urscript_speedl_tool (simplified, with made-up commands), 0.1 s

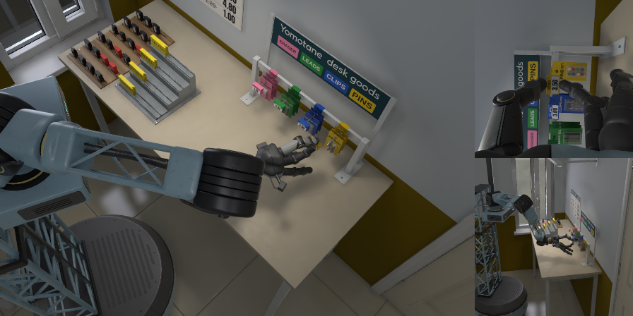R 265 1063 664, 93 -5 38, 3 100 5, 22, tips 0 -25 176, 30 108 169, 0 20 178, -30 108 169. Base. Camera 2087, 3 86 50, 100 -4 0

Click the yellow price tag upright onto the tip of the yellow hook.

speedl(in_tool([0.025, 0.001, 0.026, -0.04, 0.00, -0.01]), a=5)
rq_move(243)
set_thumb([0.000, 0.000, 0.000])
set_index([0.000, 0.000, 0.000])
set_middle([0.000, 0.000, 0.000])
set_ring([0.000, 0.000, 0.000])
set_base([0.000, 0.000, 0.00])
